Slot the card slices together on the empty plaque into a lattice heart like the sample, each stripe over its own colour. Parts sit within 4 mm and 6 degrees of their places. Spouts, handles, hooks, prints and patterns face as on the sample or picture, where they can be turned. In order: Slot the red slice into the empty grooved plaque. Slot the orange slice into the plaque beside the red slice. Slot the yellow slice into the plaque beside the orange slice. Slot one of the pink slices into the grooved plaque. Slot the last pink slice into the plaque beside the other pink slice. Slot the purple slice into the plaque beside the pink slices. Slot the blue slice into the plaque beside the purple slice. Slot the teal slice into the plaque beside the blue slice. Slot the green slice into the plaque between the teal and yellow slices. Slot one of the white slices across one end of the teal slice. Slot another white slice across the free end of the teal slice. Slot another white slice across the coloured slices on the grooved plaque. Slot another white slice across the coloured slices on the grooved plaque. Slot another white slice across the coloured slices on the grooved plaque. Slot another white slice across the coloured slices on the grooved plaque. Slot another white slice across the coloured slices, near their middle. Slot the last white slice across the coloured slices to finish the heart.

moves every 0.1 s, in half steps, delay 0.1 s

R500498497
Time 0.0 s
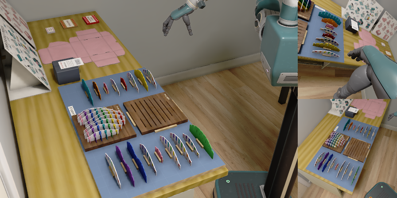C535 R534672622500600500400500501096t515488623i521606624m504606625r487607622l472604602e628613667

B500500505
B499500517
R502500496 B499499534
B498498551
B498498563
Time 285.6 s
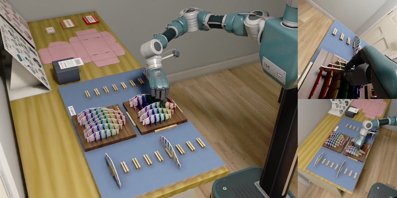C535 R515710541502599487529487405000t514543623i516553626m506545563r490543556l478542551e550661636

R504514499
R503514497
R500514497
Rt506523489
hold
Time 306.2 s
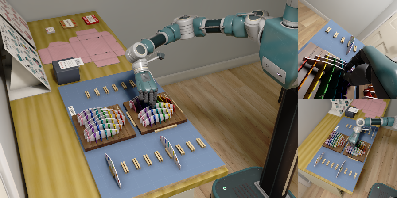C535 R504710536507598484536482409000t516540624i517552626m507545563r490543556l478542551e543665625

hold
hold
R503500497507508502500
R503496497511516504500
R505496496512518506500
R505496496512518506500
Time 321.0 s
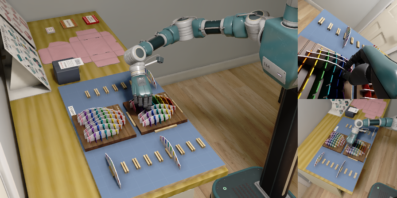C535 R499714533504599489527488404000t518542624i519553625m506545563r490543556l478542551e541666622

R503506500
R503504500
hold
hold
R504502502500496500500
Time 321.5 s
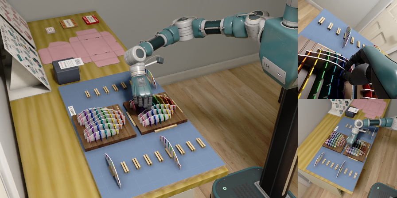C535 R499714533504599489527488404000t518542624i519553625m506545563r490543556l478542551e541666622

hold
R504502502499496498500
R507502502
R507502502500500500500
hold
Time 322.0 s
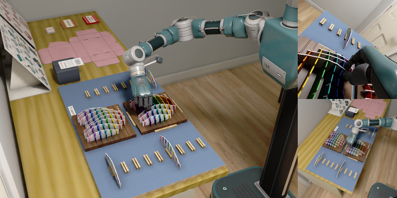C535 R499714534505599488529487405000t518542624i519553625m506545563r490543556l478542551e541666622

hold
hold
hold
R503500500t504512495i500486494
R502498499t504510496i500487495
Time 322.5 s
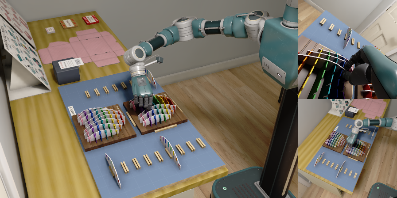C535 R499714534505599488529487405000t517542624i518553625m506545563r490543556l478542551e541666622

Rt504509497i501489496
Rt504508497i502491497
Ri501492497
Rt503507498
Rt502505498i500494497
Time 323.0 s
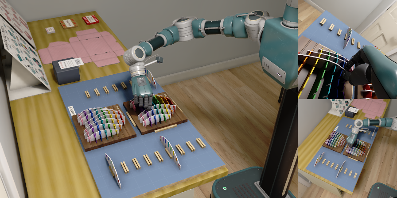C535 R499714534505599488529488405000t517541624i517554625m506545563r490543556l478542551e541666622

Rt501502499i501498499
R502496499t501500500i501501500
Rt501499500i501501500
Rt500498500i500502500
Rt500498500i500502500
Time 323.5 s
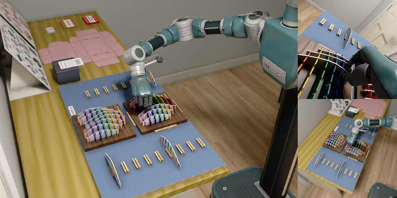C535 R499714534505599488529488405000t517540624i517555625m506545563r490543556l478542551e541666622

R504496499t500498500i500502500
Rt500498500m500500502r500499501l500499501
Rt499498500i499502500r500500503
Rt499498500m500499507r500499504l500498505
Rm500499504r500499503l500499504
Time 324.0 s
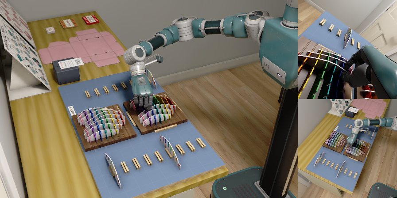C535 R499713534505599488529488405000t516537624i517558625m506545564r490543558l478541552e541666622

R503498497t499498500i499500500m500499507r500498506
R503496497m500500505l501498503
R503484497m500500505r500499505l501499503
R503468497500504500500t500498500i500502500r500500502
R505444491500516500500
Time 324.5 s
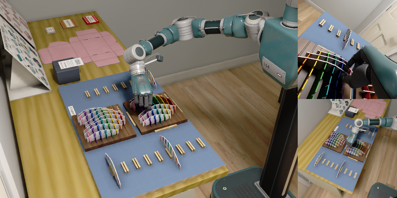C535 R499711533505599488528488405002t515535624i516559625m506543573r490540565l479538558e541666622

R511432481500528500500l500500501
R518446468500536503500l500500501e504472517
R522472457500540500500r500500501
R524490450500540500500
R523496448500540500500
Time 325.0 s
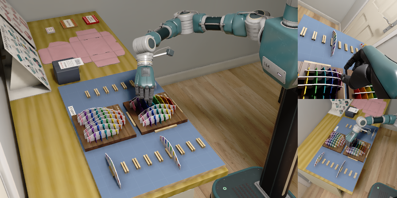C535 R502700526501599488501488401004t515533624i516560625m506544574r490541566l478539559e542660625

R525498449500542500500
R525500449500542500500
R525500449500540500500
R524498447498540501500
R525498449498542501500
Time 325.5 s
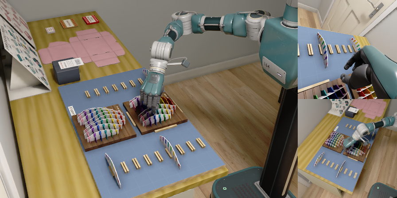C535 R508700513497599489466488407004t515533624i516560625m506544574r490541566l478539559e539659622

R525498449500542500500
R525500449500542500500
R524500447500542500500e477512436
R523498448498542501500
R523500448500542503500
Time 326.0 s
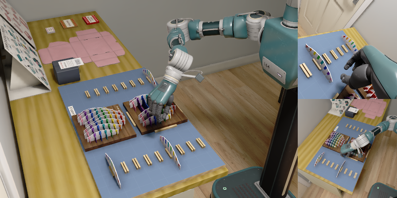C535 R514700500493599490434488426004t515533624i516560625m506544574r490541566l478539559e534663608

R525510449500542500500
R525520449500540500500
R524532450500540500500
R522538454501540502500
R516534466501538502500e505520427
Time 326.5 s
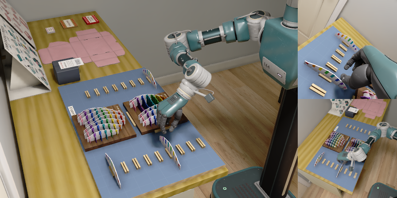C535 R519705487490599493412488454004t515533624i516560625m506544574r490541566l478539559e531669587

R512522480500532500500
R508510491500518500500
R505502496
hold
hold
R503512500
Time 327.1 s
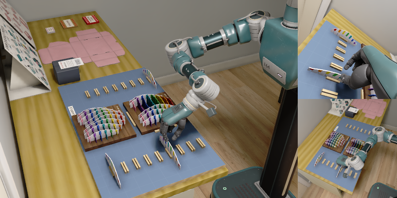C535 R521709484488599495405488471004t515533624i516560625m506544574r490541566l478539559e532672575

R503524500
R503530500
R503526500t500501500i500498500
R503520500t499503500i500496500
R503514500
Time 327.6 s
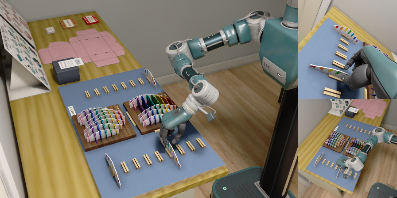C535 R521714484488599496405488471004t515533624i516560625m506544574r490541566l478539559e533675575

Rt499503500i500496500
R503502497t500503500i500496500
Ri500496500
Rt501503501i501495500
Rt500503501
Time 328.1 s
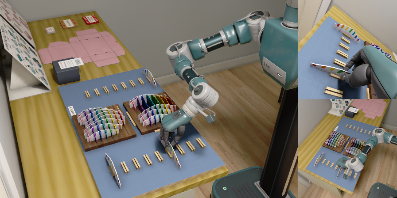C535 R521716484489599496405488471000t515538624i516554626m506544574r490541566l478539559e533676576

Rt500502500i500499500
R502496499t501504498i501495498r500500499
R501482502500498500500t501508496i501491496m500500497r500500497l501501498
R501462504500492500500
R498432517500480500500t501511496i501495498m500500497r500500497l501501497e485460535
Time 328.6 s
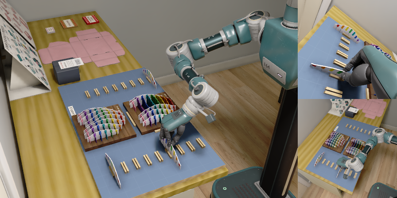C535 R521715484489599495405488470000t515537625i517550625m506544573r490541565l479539559e533675576

R494412533500468500500t501510497i500497499m500500497r500500497e482444561
R489414550500462500500m500500497l500500498
R486434560500460500500m500500497r500500497l500500498
R486462565500460500500
R484486567500460500500m500500497r500500497l500501498
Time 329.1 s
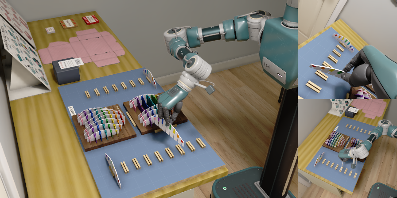C535 R518696494490599493417488446000t515537624i517550625m506544568r490541561l479540555e530664593

R484498567500460500500
R483500568500460500500t502510497i501495498m500500497r500501497l500501498
R484500567502460499500
R484500567502460499500m500501498l500501498
R484500567500460500500r499501499
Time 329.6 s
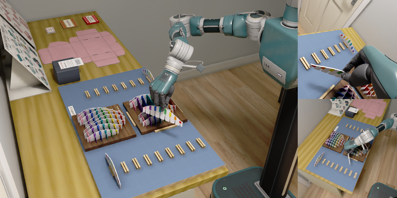C535 R514695511493599490441488420000t515537624i517549625m506544565r491541557l479541552e537660618

R484500567500460500500
R484500567500460500500
R484500567500460500500
R484500567500460500500
R484500567500458500500e520492525
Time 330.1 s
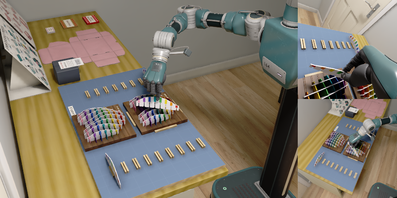C535 R509695529497599488472488405000t515537624i517549625m506545563r490542556l478542551e547656634

R484500567500458500500e515492519
R486498565500458500500i500497499m500500499r500501499
R488500561500460500500
R490504557500460500500
R491508543500464500500
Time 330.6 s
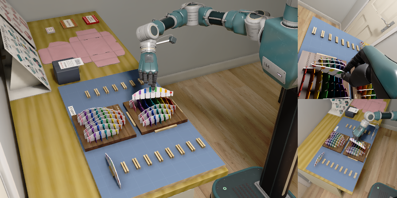C535 R504695546502599487508487401000t515538624i517550625m506545563r490543556l478542551e551655638

R496510527503468500500
R499506511503480500500
hold
hold
hold
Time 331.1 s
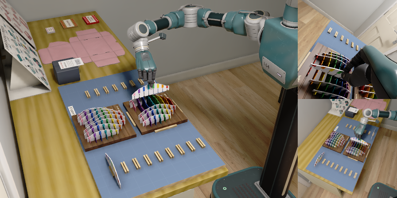C535 R503697553505599488530488405000t515538624i517550625m506545562r490543556l478542551e549656636

R502502496503502500500
R503504495505502503500
R505506493507502502500
R506504495507502502500
R505502496504500502500
